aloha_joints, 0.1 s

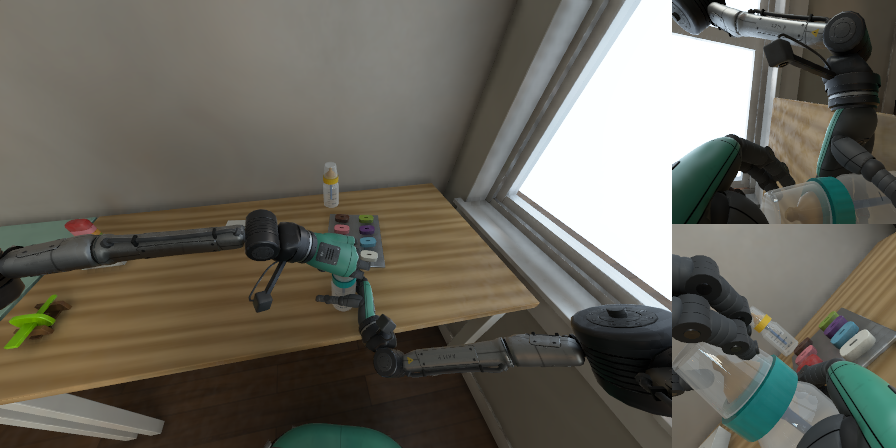R joints 59 32 -116 99 -58 -65 -147, 448 39 76, 44 90 -7, 90 -44 0, 96, tips 15 -13 123, 21 105 124, 4 106 126, -13 107 122, -27 103 103. L joints 78 53 -92 123 67 -32 -43, 431 8 164, 58 -16 -80, 26 97 -1, 39, tips 13 -18 124, 23 -73 125, 6 -71 125, -10 -43 56, -22 -42 51. Torso joints 292. Base. Head 4 38. Camera 119 6 574, 74 5 -67, 7 -100 -1
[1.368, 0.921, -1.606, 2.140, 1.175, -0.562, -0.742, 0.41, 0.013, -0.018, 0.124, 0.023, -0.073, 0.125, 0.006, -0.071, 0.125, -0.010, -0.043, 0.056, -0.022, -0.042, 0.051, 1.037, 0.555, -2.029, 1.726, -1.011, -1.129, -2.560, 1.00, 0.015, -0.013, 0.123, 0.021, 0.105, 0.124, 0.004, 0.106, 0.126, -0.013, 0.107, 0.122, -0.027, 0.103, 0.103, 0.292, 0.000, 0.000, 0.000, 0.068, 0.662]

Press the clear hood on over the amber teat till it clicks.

[1.353, 0.913, -1.615, 2.124, 1.163, -0.553, -0.746, 0.25, 0.019, -0.056, 0.112, 0.021, -0.053, 0.120, 0.006, -0.054, 0.118, -0.011, -0.042, 0.056, -0.022, -0.042, 0.051, 1.038, 0.555, -2.029, 1.724, -1.011, -1.127, -2.559, 1.00, 0.015, -0.013, 0.123, 0.021, 0.105, 0.124, 0.004, 0.106, 0.126, -0.013, 0.107, 0.122, -0.028, 0.105, 0.102, 0.292, 0.000, 0.000, 0.000, 0.068, 0.662]
